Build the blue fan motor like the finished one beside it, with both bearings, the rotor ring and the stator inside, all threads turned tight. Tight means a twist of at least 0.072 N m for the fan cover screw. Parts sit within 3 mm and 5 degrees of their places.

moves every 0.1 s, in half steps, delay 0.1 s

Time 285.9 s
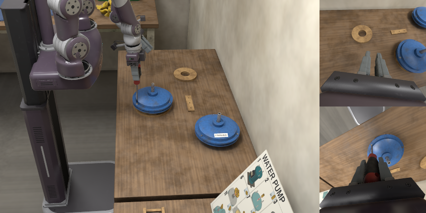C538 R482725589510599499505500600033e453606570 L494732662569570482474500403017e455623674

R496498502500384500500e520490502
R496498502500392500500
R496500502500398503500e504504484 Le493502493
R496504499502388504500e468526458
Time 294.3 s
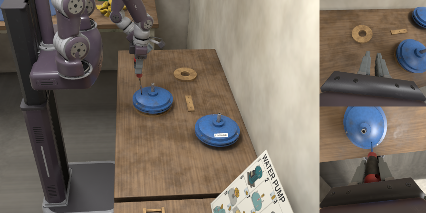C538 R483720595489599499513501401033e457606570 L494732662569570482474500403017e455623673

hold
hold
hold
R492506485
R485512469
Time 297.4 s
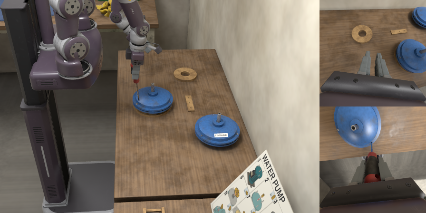C538 R480722588490599499514501401033e456606568 L494732661569570482474500403017e455623673

R509486525
hold
R500496503
hold
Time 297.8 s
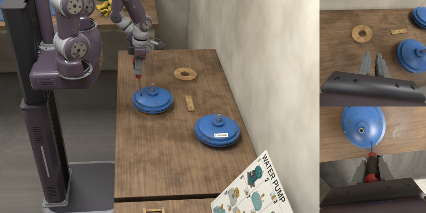C538 R482720593490599499513500401033e456605570 L494732662569570482474500403017e455623673

hold
R488508486
R478520477
R474524472
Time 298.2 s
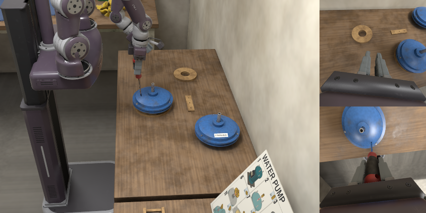C538 R481720592490599499513501401033e456606569 L494732662569570482474500403017e455623673

R477524472
R485520483
R493518493
R499510499
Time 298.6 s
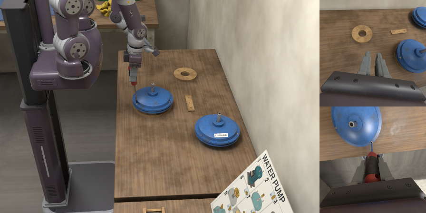C538 R477726587490599500513501401033e456607569 L494732661569570482474500403017e455623673

hold
hold
hold
R499506504501542501500
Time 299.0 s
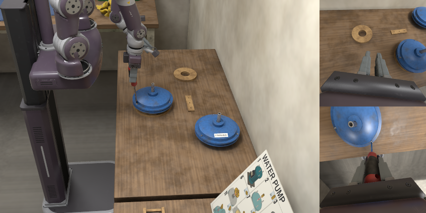C538 R477726587490600499513500401033e457608569 L494732662569570482474500403017e455623674

R499504513500586500500
R500504514499602501500
R503502514500604500500
R506502511500604500500
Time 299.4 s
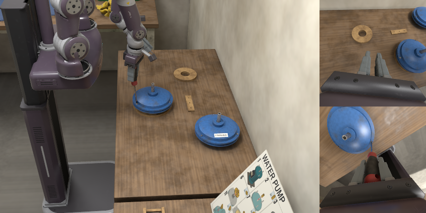C538 R477727590491600504464500407033e457607569 L494732662569570482474500403017e455623673

R509502511501604501500
R512502508501606501500
R513502507500606500500
R514502502500606500500
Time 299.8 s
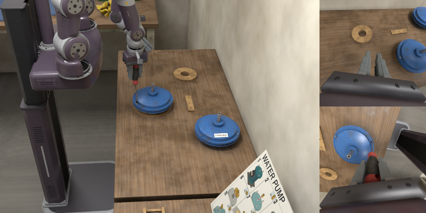C538 R480727592497599510406501466033e457606570 L494732662569570482474500403017e455623673

R513502501500600500500
R508502500501564501500
R503502500501524501500
hold
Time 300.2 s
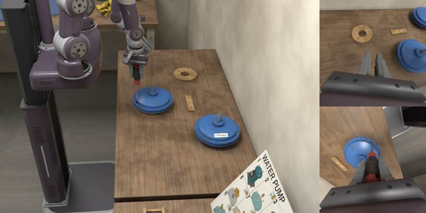C538 R482727593503600509402501522033e459605572 L494732662569570482474500403017e455623673

hold
R506502497501546501500
R511502494500590500500
R510502493500590500500
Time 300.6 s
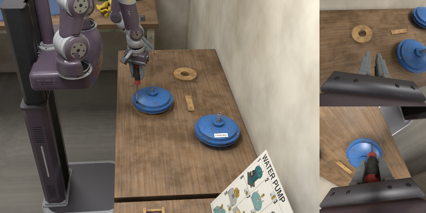C538 R483727592505599509410501543033e460605572 L494732662569570482474500403017e455623673

R507502493500568500500
R505502494501558501500
R504502493501556499500
R503502489501576499500
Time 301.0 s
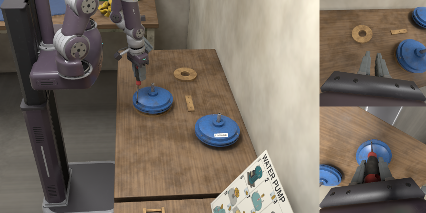C538 R485727591508600505442500582033e464603575 L494732662569570482474500403017e455623673

R504502484500598497500
R501502482500612500500
R499502480501616499500
R494502480501616499500
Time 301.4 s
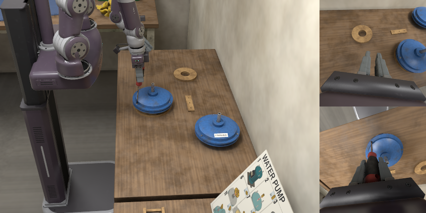C538 R486727588510599498510501600033e459605573 L494732662569570482474500403017e455623673

R492502482500616500500
R488502483500614500500
R485502486499616499500
R483502489499616499500
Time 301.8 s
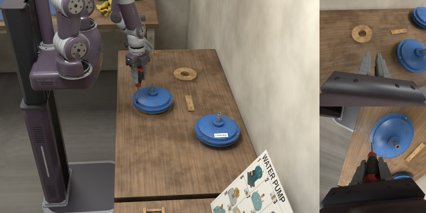C538 R484727585505599491581501558033e457607571 L494732662569570482474500403017e455623673

R481502493499614499500
R480502495499616499500
R482502499500612500500
R487502499500578500500
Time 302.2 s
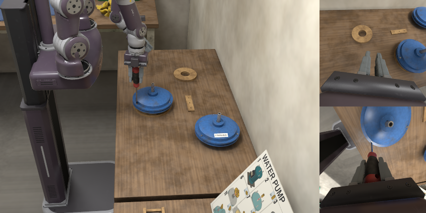C538 R481727584497599490598501478033e456608570 L494732662569570482474500403017e455623673

hold
hold
hold
R500498497499494501500
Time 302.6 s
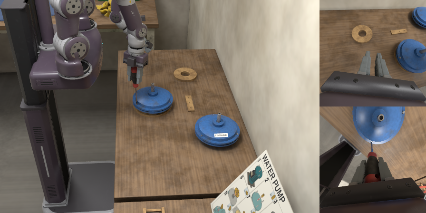C538 R480727584495599491589501455033e457608570 L494732662569570482474500403017e455623673

R501494496500482500500
R504492496500458500500
R508494497500430500500
R513498498500404500500
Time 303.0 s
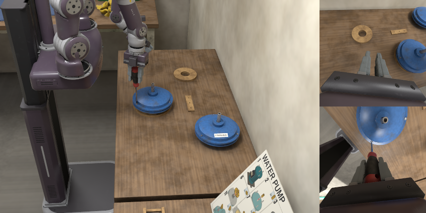C538 R481726584497599490597501476033e456608570 L494732662569570482474500403017e455623673

R517500500500388500500
R517500505500382500500
R516498509500382500500
R512498511501380501500
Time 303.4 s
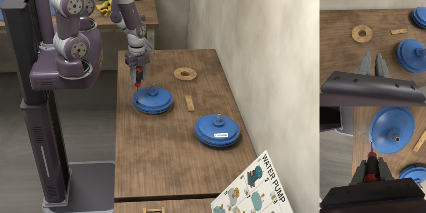C538 R484726585505599490584501554033e456607570 L494732662569570482474500403017e455623673

R509500514501380501500
R505498515503380500500
R500498517501378499500
R498498517500382500500
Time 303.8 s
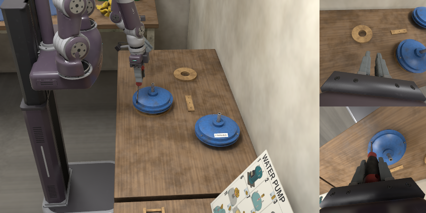C538 R486726588510599498511500599033e457606571 L494732662569570482474500403017e455623673

R493498516500386500500
R490498513501396501500
R490500510500408500500
R489500506500412500500
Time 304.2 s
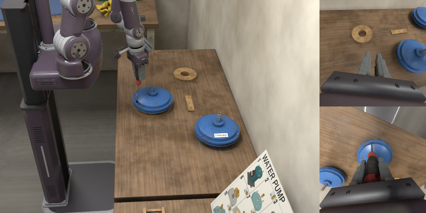C538 R485726591508599506437501578033e461603574 L494732662569570482474500403017e455623673

R483498506501400501500
R479498505501388501500
R479498502503380500500
R479498496500378500500
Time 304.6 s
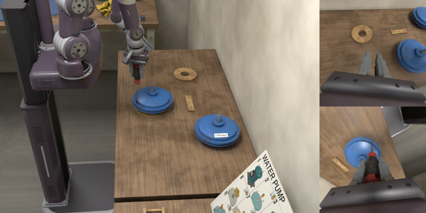C538 R482726593503599510403501525033e459605571 L494732662569570482474500403017e455623673

R480498492500378500500
R481498491501378501500
R484498485501378501500
R488500483500388500500
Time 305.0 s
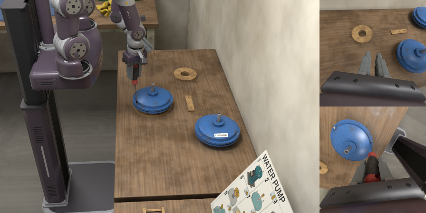C538 R478726592494599509420501440033e457607569 L494732662569570482474500403017e455623673

R493502487500428500500
R496506496500480500500
R500504506500544500500
R506502511500592500500
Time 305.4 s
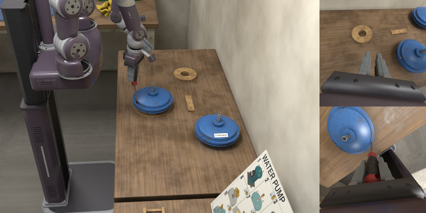C538 R477727590491599505461501408033e456608569 L494732662569570482474500403017e455623673

R510502512500616500500
R513502510501620501500
R516502507501620501500
R517502502501618501500
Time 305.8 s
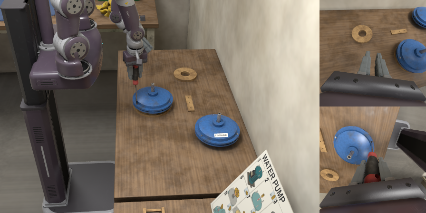C538 R480727592498599510405501470033e457607569 L494732662569570482474500403017e455623673

R516502498500620500500
R515502495500620500500
R514502491500606500500
R511502491501592501500e517496514
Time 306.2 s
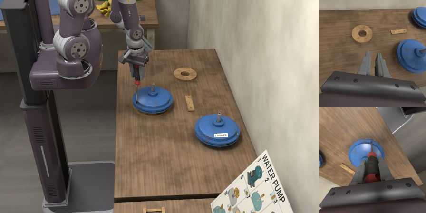C538 R484727592506599508415501552033e460604573 L494732662569570482474500403017e455623673

R508502488500590500500e502502504
R507502487500596500500
R504502484501602499500
R501502482501610499500
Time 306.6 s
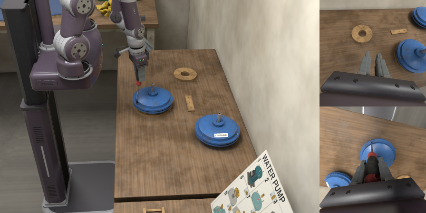C538 R486727590509600503457501591033e461604574 L494732662569570482474500403017e455623673

R499502480501616499500
R495502479500620500500
R492502482499620499500
R487502485499620499500
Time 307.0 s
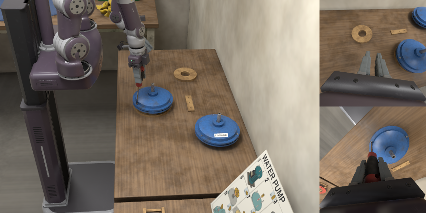C538 R486727587509600495538501592033e458607571 L494732661569570482474500403017e455623673

R484502485499620499500
R481502488500618497500
R481502491500620500500
R480502495500622500500
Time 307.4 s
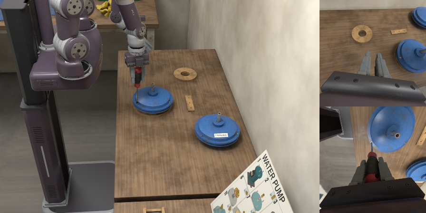C538 R483727584503599490595501531033e456608570 L494732662569570482474500403017e455623673

R480502501497614500500
R486502500497576500500
R493502499500532500500
hold
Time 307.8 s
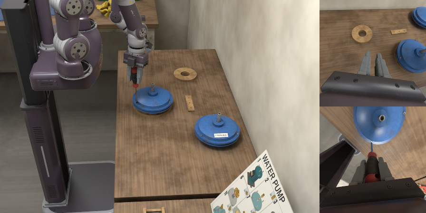C538 R480727584495599491590501456033e456608570 L494732662569570482474500403017e455623673

hold
R500498497499494501500
R501494496499482501500
R504494496500456500500
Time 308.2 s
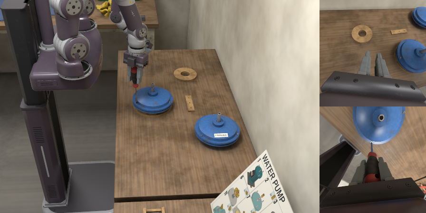C538 R480727584495599491590501456033e456608570 L494732662569570482474500403017e455623673

R510496495500430500500
R513498498500406500500
R516498501500388500500
R517498505501382499500
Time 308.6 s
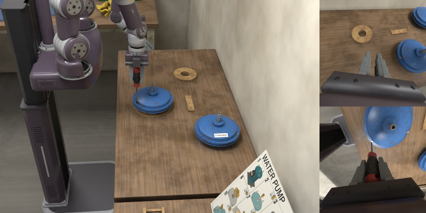C538 R482726584499599489600501502033e456608570 L494732662569570482474500403017e455623673

R516498509503380500500
R512500511501380501500
R509500514500378500500
R506498517500378500500
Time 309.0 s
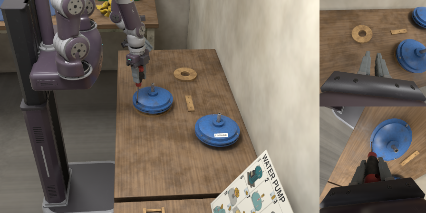C538 R485726586507599493562501578033e456607571 L494732662569570482474500403017e455623673

R502498518501380501500
R496498516501382501500
R493498516503380500500
R490498513501388499500
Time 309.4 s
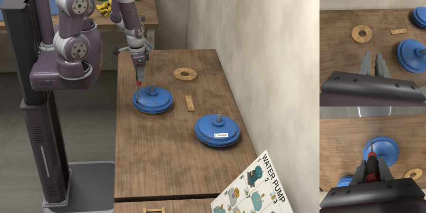C538 R486726590510599503468501595033e459605572 L494732662569570482474500403017e455623673

R488500510500398500500
R485500508500396500500
R482498508501388501500
R477498503501380501500
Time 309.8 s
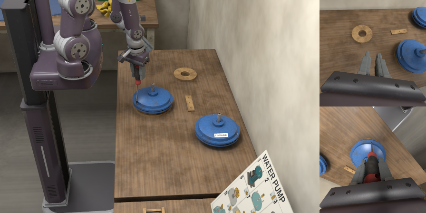C538 R483726592505599509411501545033e460604573 L494732662569570482474500403017e455623673

R479498499501378501500
R479498494501380501500
R480498492501378501500
R481498488500378500500
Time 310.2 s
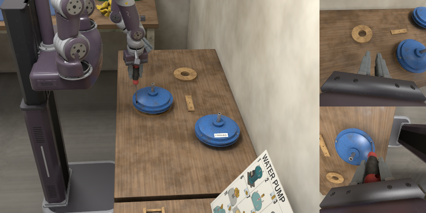C538 R479726592496599510409500459033e457607569 L494732662569570482474500403017e455623673

R485498483500380500500
R490500485501406501500
R494504492501454501500
R499506501500514500500
